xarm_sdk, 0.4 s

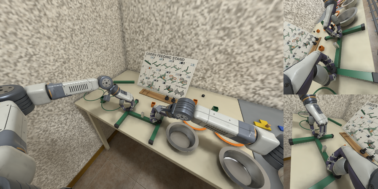R 485 44 888, -16 30 -94, 87 49 1, 0, tips 16 40 124, 24 50 125, 6 46 122, -10 41 61, -21 40 55. L 533 213 890, -1 1 -100, -38 93 1, 20, tips 16 -27 124, 24 -64 126, 6 -59 124, -10 -41 58, -21 -40 52. Base. Head 14 39. Camera 132 21 1353, 76 19 -62, 24 -97 0
right.set_servo_cartesian([485.3, 44.3, 887.6, 179.7, -20.0, 119.5])
right.set_gripper_position(0)
right.move_thumb(15.6, 40.3, 124.3)
right.move_index(23.8, 50.0, 125.0)
right.move_middle(5.6, 46.5, 121.9)
right.move_ring(-9.6, 41.4, 60.9)
right.move_little(-21.4, 40.0, 54.8)
left.set_servo_cartesian([532.6, 213.4, 890.4, 179.2, -0.2, -157.7])
left.set_gripper_position(175)
left.move_thumb(15.7, -26.7, 124.0)
left.move_index(24.5, -63.6, 126.2)
left.move_middle(5.9, -59.4, 124.2)
left.move_ring(-9.7, -40.7, 57.7)
left.move_little(-21.3, -39.8, 52.3)
base.move(0.0, 0.0, 0.0)
head.move(14.1, 38.7)

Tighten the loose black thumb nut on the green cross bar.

right.set_servo_cartesian([484.9, 42.9, 880.9, 180.2, -20.0, 119.3])
right.move_thumb(16.0, 43.9, 122.5)
right.move_index(22.9, 47.9, 123.9)
right.move_middle(5.9, 48.6, 124.9)
right.move_ring(-9.7, 40.6, 61.4)
right.move_little(-21.0, 40.2, 55.5)
left.set_servo_cartesian([531.6, 213.4, 889.4, 179.7, -0.9, -206.7])
left.set_gripper_position(45)
left.move_thumb(15.8, -33.6, 121.9)
left.move_index(22.3, -55.2, 123.3)
left.move_middle(5.9, -56.9, 123.1)
left.move_ring(-9.7, -41.5, 56.5)
left.move_little(-21.5, -41.3, 50.8)
base.move(0.0, -0.1, 0.0)
